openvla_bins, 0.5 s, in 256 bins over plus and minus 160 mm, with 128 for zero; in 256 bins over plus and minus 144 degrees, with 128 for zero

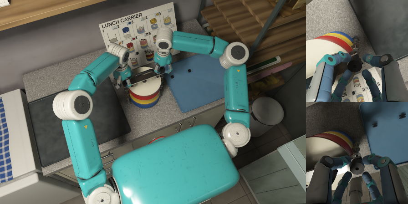R 46 -164 1130, 0 43 90, 77 58 -27, 34, tips 0 -24 123, 23 0 123, 0 24 123, -23 0 123. L -137 -96 1097, -1 44 90, -78 56 -28, 33, tips 0 23 123, 24 0 123, 0 -23 123, -23 0 123. Base. Camera 1156, 0 -44 -90

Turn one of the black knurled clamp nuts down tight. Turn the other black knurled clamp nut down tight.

128 128 128 128 127 127 55 128 131 128 124 128 128 128 125 128 131 128 128 128 128 128 128 127 127 51 128 124 128 124 128 128 128 132 128 131 128 128 128 128 128
